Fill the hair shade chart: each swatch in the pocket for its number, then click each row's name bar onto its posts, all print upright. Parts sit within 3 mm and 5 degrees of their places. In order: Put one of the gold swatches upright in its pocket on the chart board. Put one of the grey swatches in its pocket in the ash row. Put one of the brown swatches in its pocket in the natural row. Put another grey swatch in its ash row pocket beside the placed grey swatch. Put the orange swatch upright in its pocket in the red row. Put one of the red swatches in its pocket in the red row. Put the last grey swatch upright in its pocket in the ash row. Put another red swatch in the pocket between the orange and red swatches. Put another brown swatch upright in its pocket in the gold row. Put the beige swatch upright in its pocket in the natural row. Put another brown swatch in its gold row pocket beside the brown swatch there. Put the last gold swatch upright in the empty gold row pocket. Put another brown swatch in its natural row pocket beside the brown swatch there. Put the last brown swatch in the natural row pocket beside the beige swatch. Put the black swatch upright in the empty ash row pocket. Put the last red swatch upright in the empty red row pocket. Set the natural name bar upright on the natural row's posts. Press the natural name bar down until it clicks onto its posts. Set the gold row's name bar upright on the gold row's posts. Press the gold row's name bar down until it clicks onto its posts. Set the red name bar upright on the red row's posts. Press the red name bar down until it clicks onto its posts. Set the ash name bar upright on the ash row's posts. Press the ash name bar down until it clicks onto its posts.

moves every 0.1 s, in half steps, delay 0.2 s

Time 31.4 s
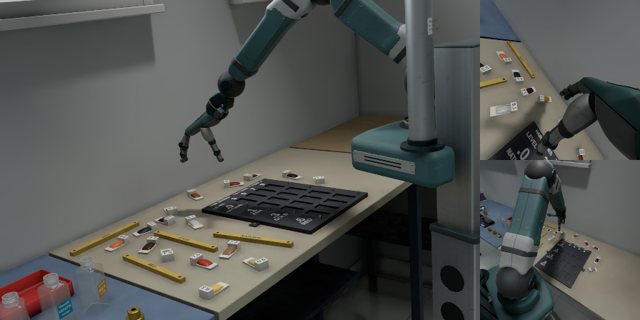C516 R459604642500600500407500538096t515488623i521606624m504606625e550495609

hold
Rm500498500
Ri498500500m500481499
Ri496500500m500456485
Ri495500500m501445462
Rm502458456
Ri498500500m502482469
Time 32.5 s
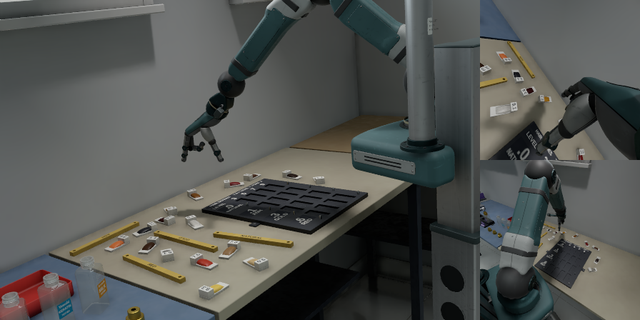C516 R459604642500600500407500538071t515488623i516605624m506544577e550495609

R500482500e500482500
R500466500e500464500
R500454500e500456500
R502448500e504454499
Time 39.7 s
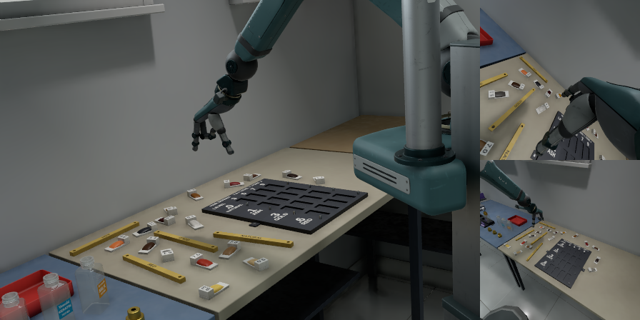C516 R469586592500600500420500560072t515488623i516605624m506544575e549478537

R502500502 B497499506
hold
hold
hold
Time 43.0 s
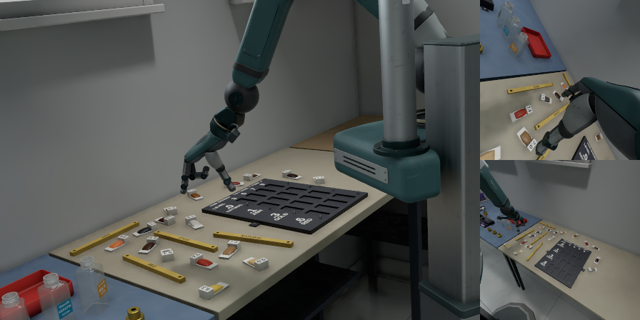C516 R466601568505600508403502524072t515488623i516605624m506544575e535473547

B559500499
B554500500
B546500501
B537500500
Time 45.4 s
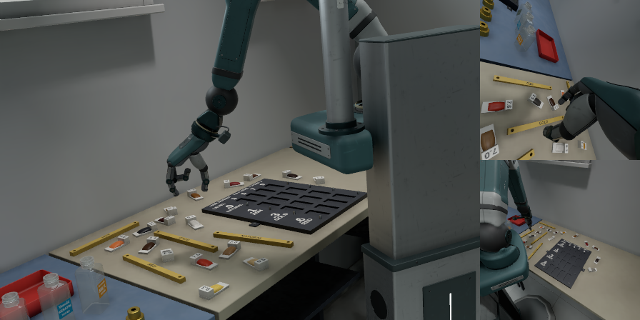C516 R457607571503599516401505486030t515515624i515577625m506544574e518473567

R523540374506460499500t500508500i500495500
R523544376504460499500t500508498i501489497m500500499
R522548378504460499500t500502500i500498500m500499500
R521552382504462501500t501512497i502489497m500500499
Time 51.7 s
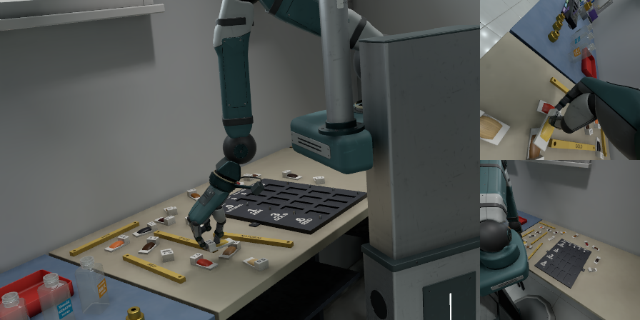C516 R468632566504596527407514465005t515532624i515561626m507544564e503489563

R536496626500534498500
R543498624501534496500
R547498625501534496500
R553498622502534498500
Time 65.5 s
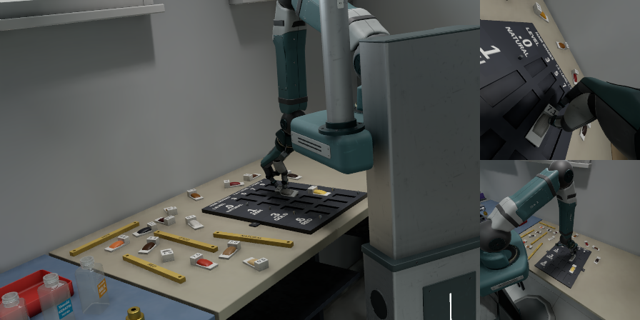C516 R514637663521597515423506564005t515532625i515560626m506544565e534496628

R500510498502498498500
R500510498502498498500
R502510500502498498500
R504512501502498498500
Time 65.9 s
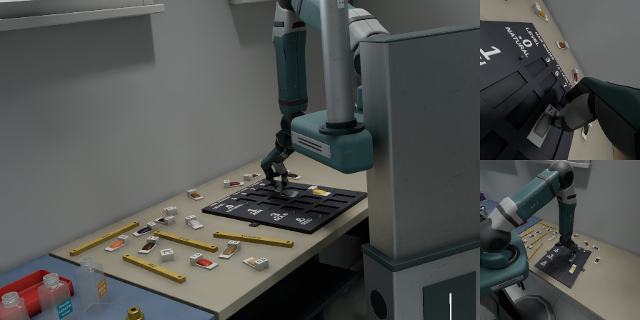C516 R515638663521596517422506563005t514532625i515561626m506544565e534497628

R505510503504496499500
R505508503505494497500
R503506503
hold
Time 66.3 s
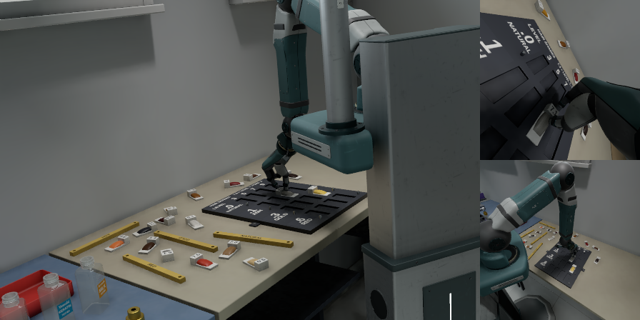C516 R515639664522595520421505560005t515532625i515561626m506544565e534499629

hold
R500500500
hold
hold
hold
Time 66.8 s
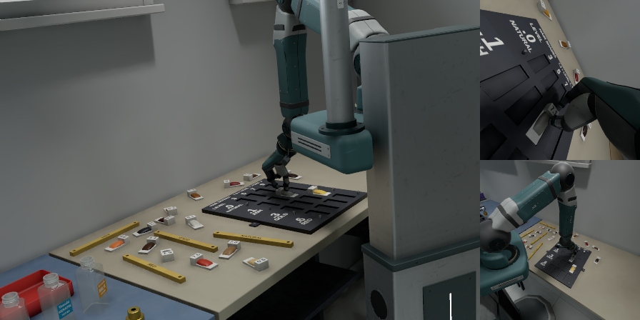C516 R515639664522595520420505560006t515532625i515561626m506544565e534499629

Rt501505499i501495499
R502502502t500501500i500499500
Rt500498500i500502500
R502502500t500496500i499504500
Rt500493499i499508499m500500501
Ri499506499m500501503
Ri500503499m500500504
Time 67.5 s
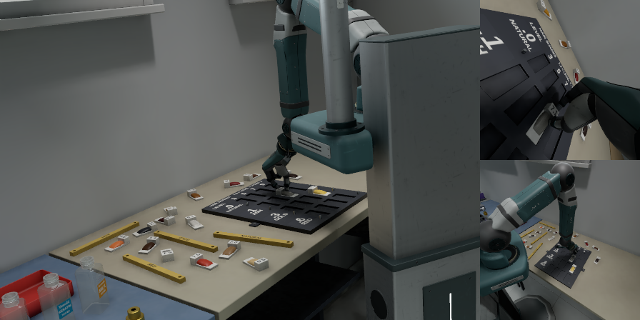C516 R516640664522595520421506560013t515527624i515566626m506544565e534499630

Rt501500500i500499500m500500504
R500494500t500502500m500501504
R500482500t500503500m500500502
R501474506m500500502
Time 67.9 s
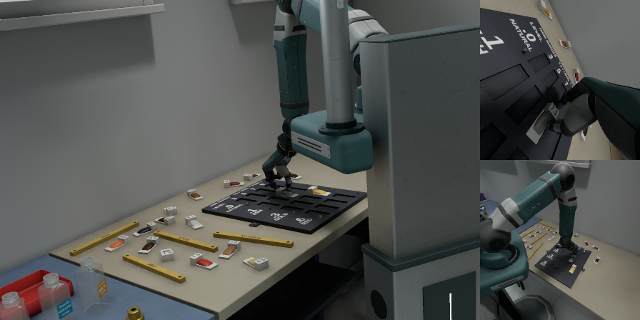C516 R516639664522595520421506560015t515525624i515568626m506544570e535499629

R500476520500502500500m500500502
R500482539498504500500m500500502
R501486562498506498500m500500502
R503490579498508498500
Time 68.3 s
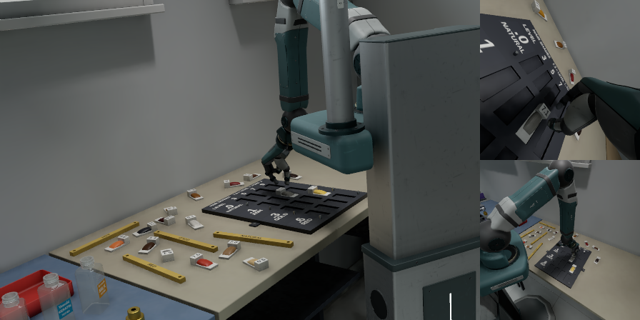C516 R516634670523595519422506562013t515527624i515567626m506544572e537495628

R507494592498508498500
R509498600498508498500m500499501
R513502603498510498500
R516504596498510498500
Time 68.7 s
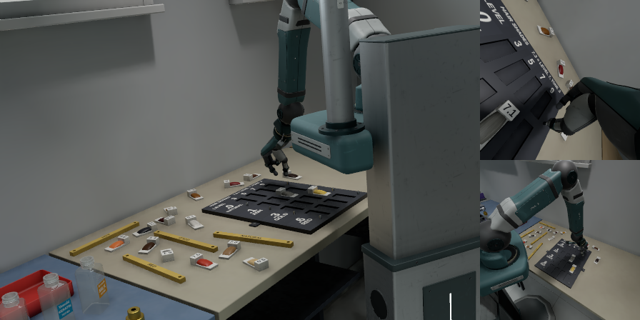C516 R517633691526595516426509567013t515527624i515567626m506544574e541498632

R516506585498508498500
R515508571498506498500
R512510550
R508508530500502500500
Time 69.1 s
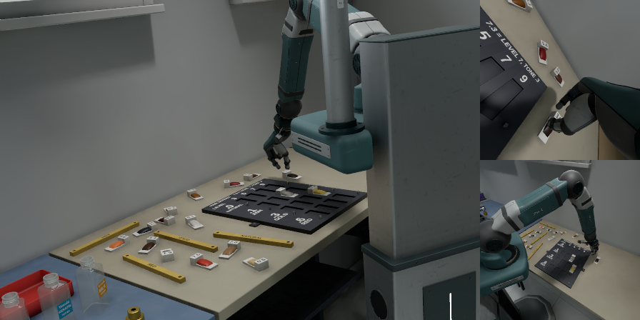C516 R520635708528595513430512571013t515527624i515567626m506543574e544506638

R503506515502502500500
hold
R502502500
hold
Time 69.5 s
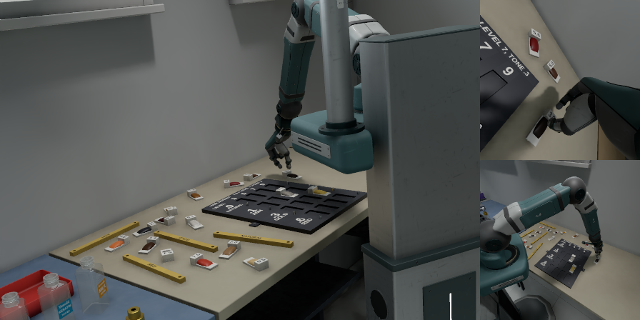C516 R521636711529595513431511571012t515527624i515567626m506543574e545509639

hold
R500510498
R498522498t500504500i501493499
R498524500
R500520500t500504500i501494500
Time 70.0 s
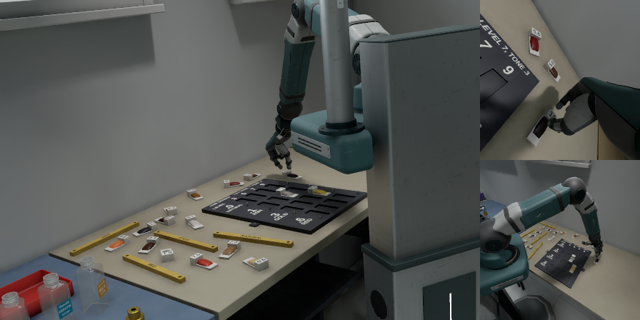C516 R521638711528595513431511571011t515528624i515565626m506543574e545511640

R500510500502500500500t500504500i500496500
Rt501500500i499500500
Rt500504499i500496499m500500499
Rt501506498i501495498m500500497
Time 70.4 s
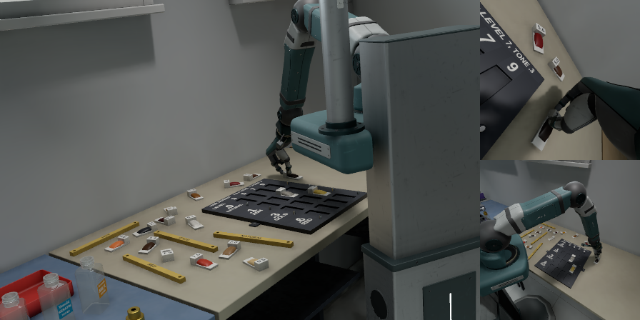C516 R521641711528595514431510571006t515530624i515561626m506543574e545513641

Rt501508498i501493498
Rm500500497
R500498500m500500497
R500490500m500500497
R498482498m500500497
R490476488498500502500
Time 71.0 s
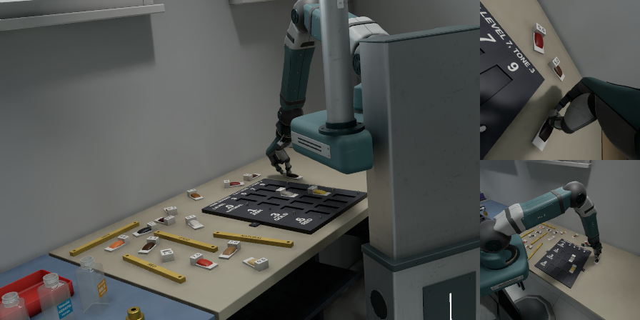C516 R521640711528595514431510571005t515531624i516560625m506544569e545512640

R479474475m500500497
R463476455495498503500
R448478436493496505500
R437482421491496504500m500501498
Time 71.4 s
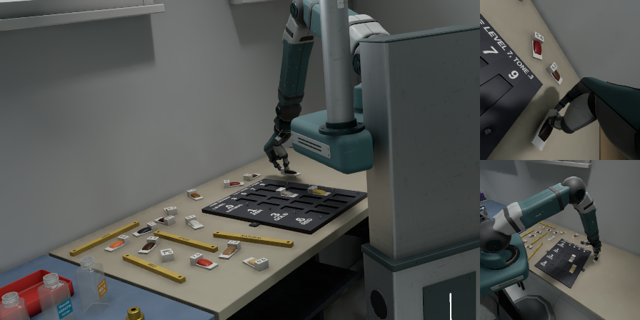C516 R518635707527596512430510571005t515531624i516560625m507544566e543506637

R433488412489496504500
R430492407487494503500
R430494405487494503500
R431496403487496503500
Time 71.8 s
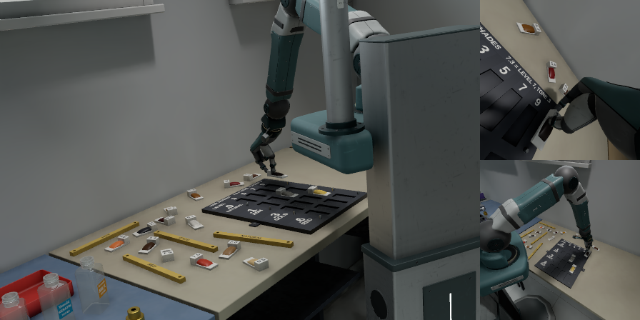C516 R504632689523597506428513568006t515531624i516560625m507545564e535499630

R433500404487496503500
R439504413489496504500
R447506425489496502500
R461508443492498500500
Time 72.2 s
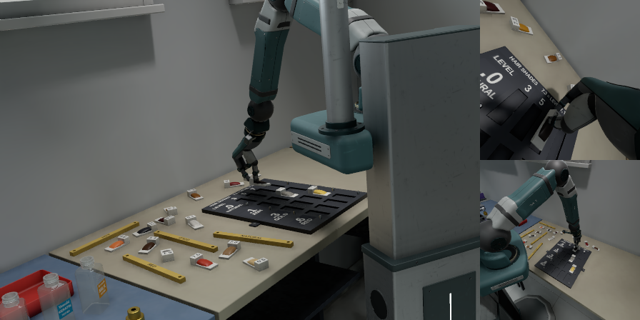C516 R490632668521598499425517563006t515531624i516560625m507545564e526496621

R472510461494498501500
R484508478
R493506492
R497502497
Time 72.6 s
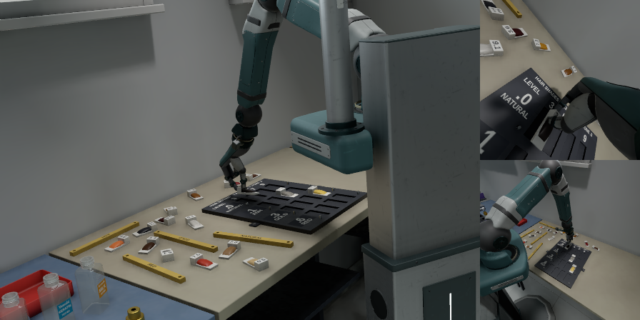C516 R482633657521598494423520561006t515531624i516560625m507545564e521496618

hold
hold
hold
R498506500
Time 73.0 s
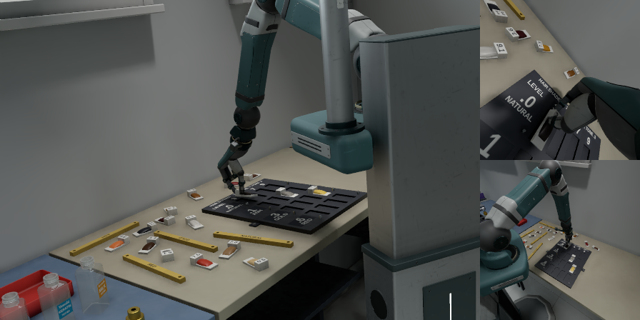C516 R482634656521598494423520561006t515531624i516560625m507545564e521497618

R498514502
R498516502
R500514500
R498508500502498500500
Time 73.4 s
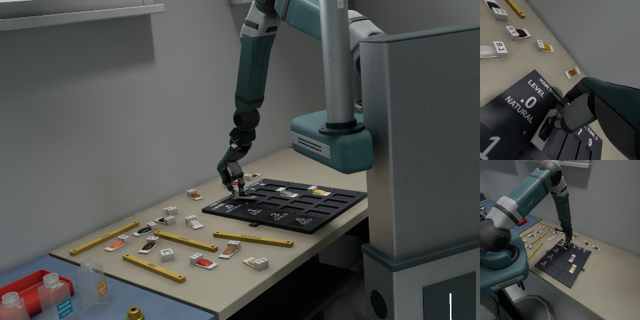C516 R481636657520598494423520561006t515531624i516560625m507545564e520499619

R497502503505498503500
R500500500510500508500
R505502495514500513500
R508500500511498506500
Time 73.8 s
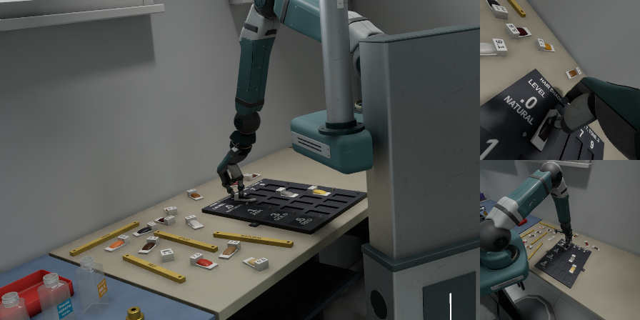C516 R481637657517598498422515561006t515531624i516560625m507545564e520500619

R509500504506496499500
R505504503
R502506500498502500500
R498508498496504501500t499506499
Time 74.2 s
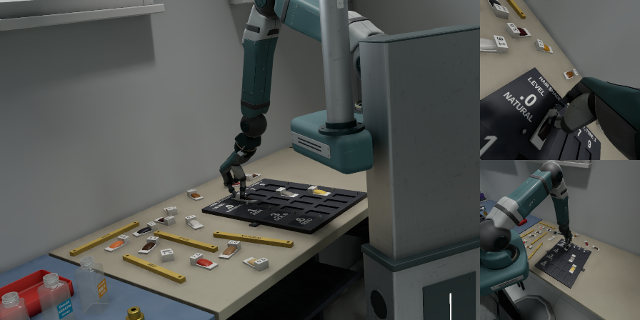C516 R482638657514599503421510560006t516531624i516560625m507545564e520500619

R497510495496506501500
R497506495
hold
hold
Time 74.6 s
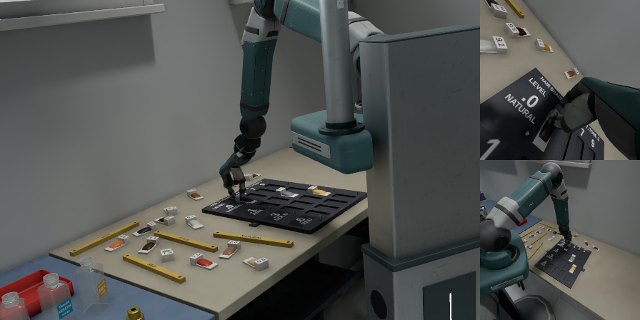C516 R481639656514599500422511562006t515531624i516560625m507545564e519501619

Rt500505499i501495499
Rt500502500i500498500
Rt500499500i500501500
Rt500497500i500503500
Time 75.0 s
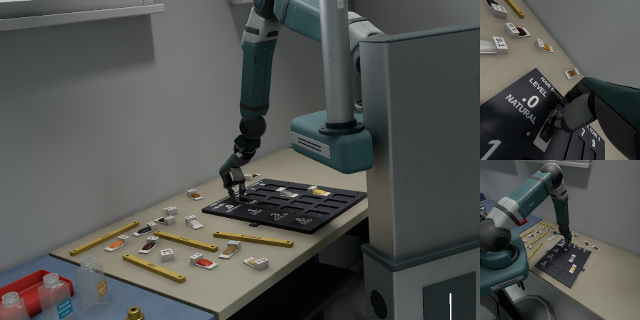C516 R481639656514599500422511562006t515531625i516560626m507545564e519501619

Rt500495500i500504500
Ri500503500
Rt500498500i499503500m500500502
Rm500498504
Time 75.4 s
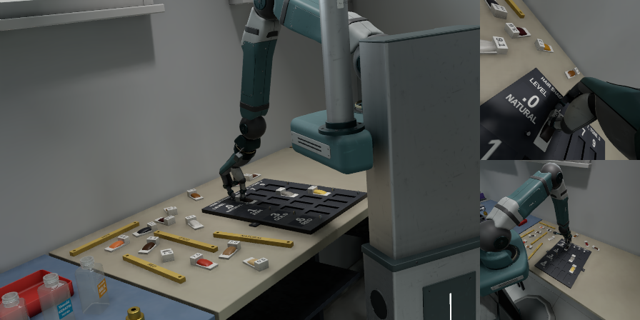C516 R481639656514599500422511562013t515526625i516564626m507545564e519501619

Rt500501500m500498505
Rm500498505
R500498500
R500486500
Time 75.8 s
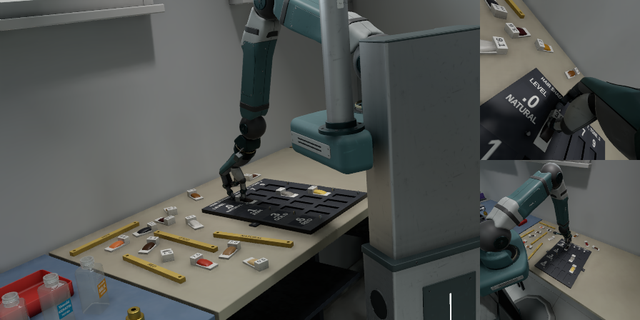C516 R481639656514599500422511562012t515527625i515566626m507542570e519501619

R498472498500502502500m500500502
R488472487497506503500
R475480474494510509500m500500502
R454486459489516514500m500501502
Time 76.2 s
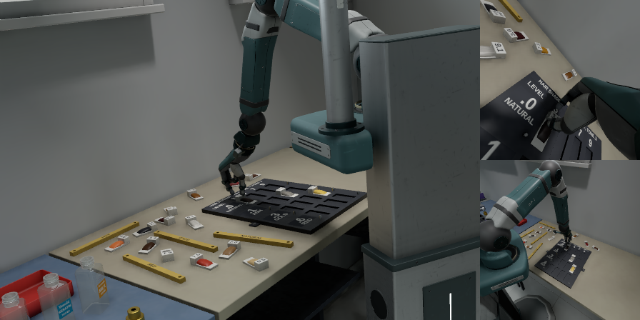C516 R479634654511599498424510564012t515527625i515566626m507542572e520497617

R438490444484522519500
R427496429481526522500
R422502424478526524500m499501501
R426506427479524522500
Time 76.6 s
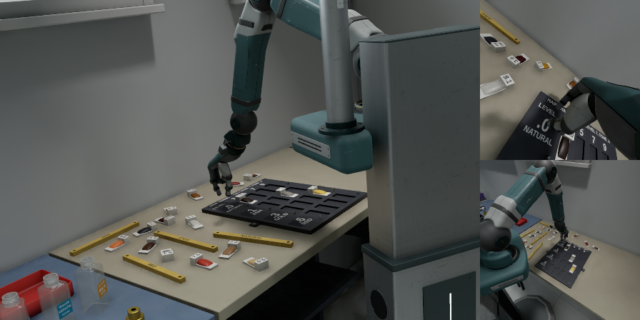C516 R467632643498599487433508574012t515527625i515566626m507543573e515496611

R434508437482520519500
R451510453487514514500
R468512467490510508500
R483510482495504505500
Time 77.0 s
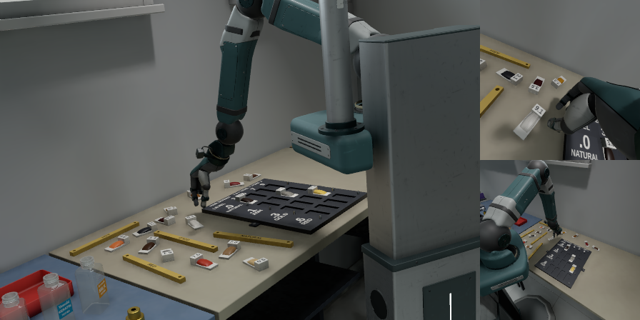C516 R453634629482595476444510582012t515527625i515566626m506543574e508500604

R493506492
R499502496500500502500
hold
R500500500
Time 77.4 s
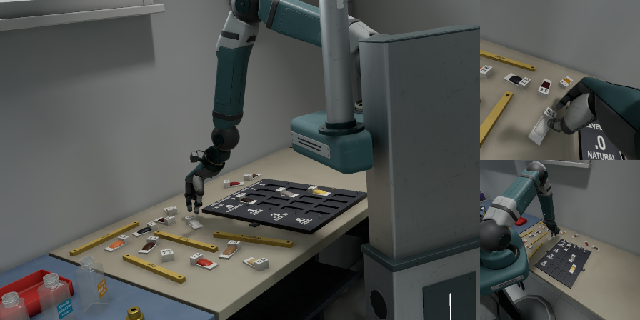C516 R450636627479594474446511583012t515527625i515566626m506543574e506501603

hold
R500502500
R500512502
R497524503t500506500i501493500
R497526503
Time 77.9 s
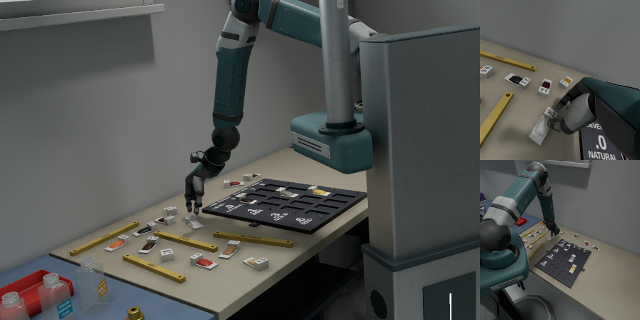C516 R450637627479594474446511583012t515527625i515566626m506543574e506502603

R500520502t500506500i501493500
R502510500i500494500
Rt500505498i500494498
Rt500507498i501492497m500500497
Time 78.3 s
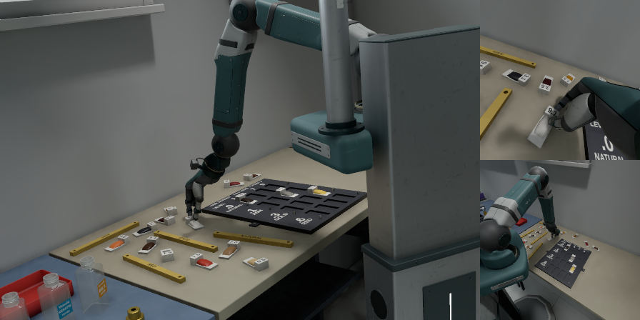C516 R450641627479594474446511583006t515531625i515561627m506543574e504506604

Rt500508497
Rt500506498i501495498m500500497
Ri501496499m500500497
R500500500500498498500m500500497
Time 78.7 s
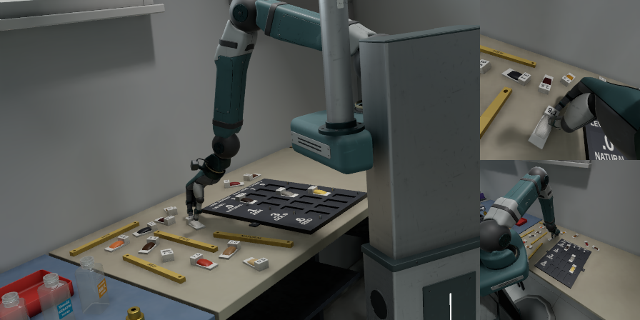C516 R450641627479594474446511583006t515531624i516560626m506544571e504506604

R498500500504490493500t500505499
R496500499509480488500
R496502499514468485500
R497502497516462483500
R495502495518458483500
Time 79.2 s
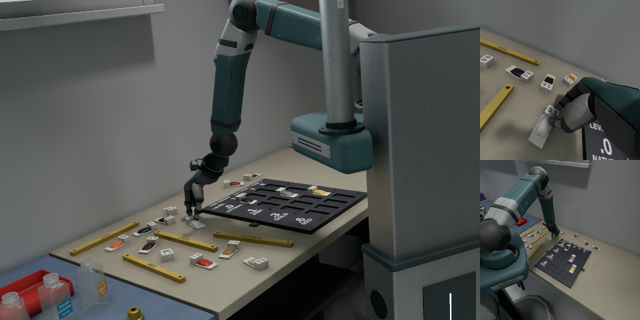C516 R450641627490597478435511575006t516531624i516560626m506544569e504506604

R495502497520458484500
R497502495519458486500t499506499i500494498m500500499
R499502496519456486500
R499502496521456488500t499507498i501493498m500500498
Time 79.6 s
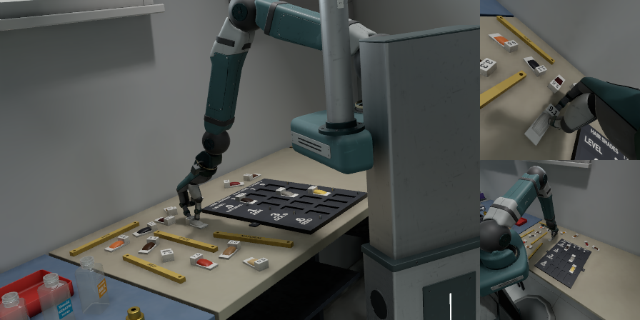C516 R449641627507599492416510553006t516531625i516560626m506544569e503505602

R499502494523456491500t499508498i501493498m500500498
R499502494524458493500m500500497
R499504494524458495500m500501498
R501504494526460495500
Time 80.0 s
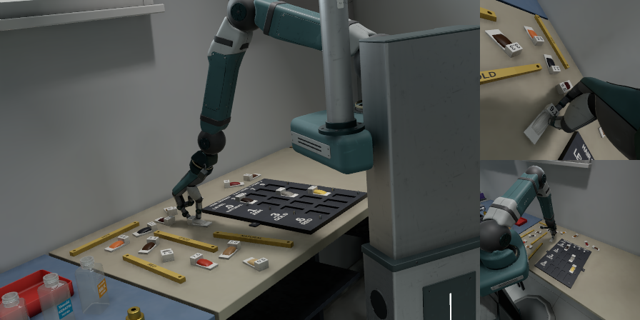C516 R449641627514598512404511524006t515531625i516560626m506544566e502505600

R501502494525460497500
R501502494525466499500
R503502495520472500500
R503492497512484501500t501506499i501495499
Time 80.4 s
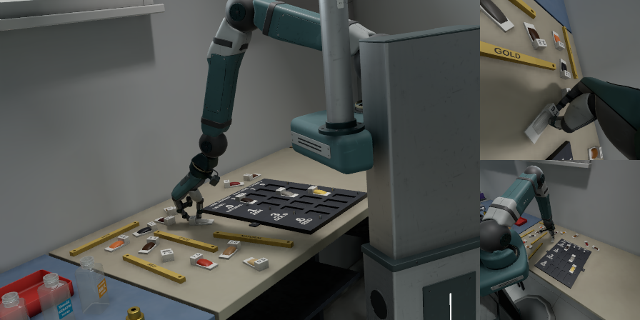C516 R449641626510594532401511500006t515531625i516560626m506545565e501505599

R502482500t501505499m500499501
R507472508500502500500m500499502
R519464516498506500500
R540464531498510498500m500500502
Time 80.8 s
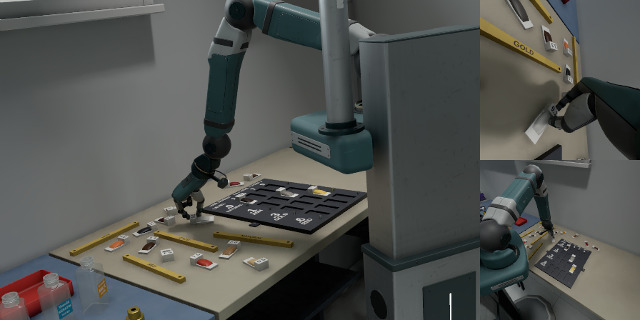C516 R450638627507591540401511491006t515531625i516561626m506544566e503502598

R562466546498514498500
R578470558498520498500
R588476564497522495500
R594482565497524495500
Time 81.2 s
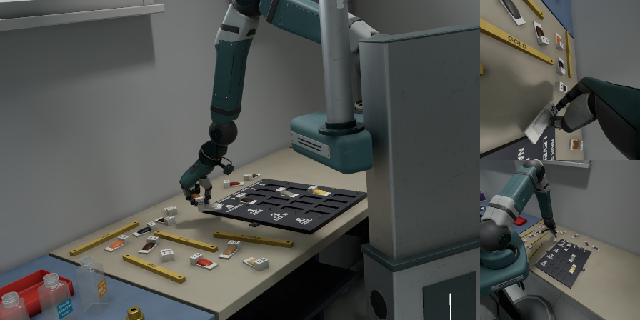C516 R462630635512592538401512502006t515531625i516561626m506544568e510494603

R598486566497526495500
R600490569497526495500t500506498
R598494568497526495500i501493498m500500499
R598498566497526495500t501507498
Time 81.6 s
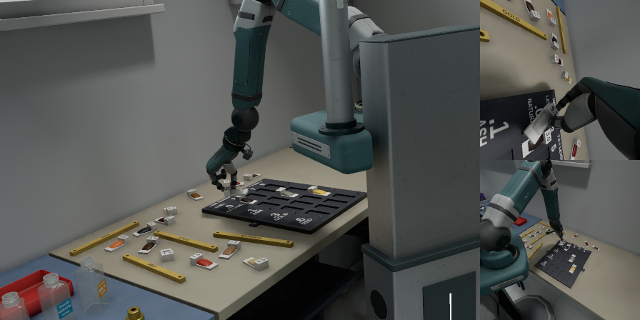C516 R481627647520592533403515518006t515531625i516561626m506544568e521489611

R600502567497528497500t501508498i501492497m500500498
R602508567497528497500
R599514564497528497500i501493498m500500498
R589518560497524497500
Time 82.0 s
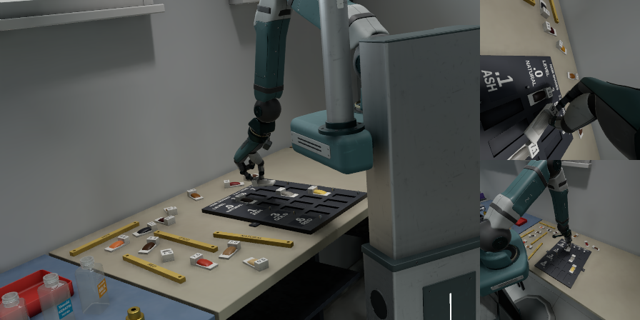C516 R505628662530592524410519539006t515531624i516560625m506544566e532488620

R577522551497520497500
R554524536498514498500
R534526522498508498500
R516518512t501506498i501494498
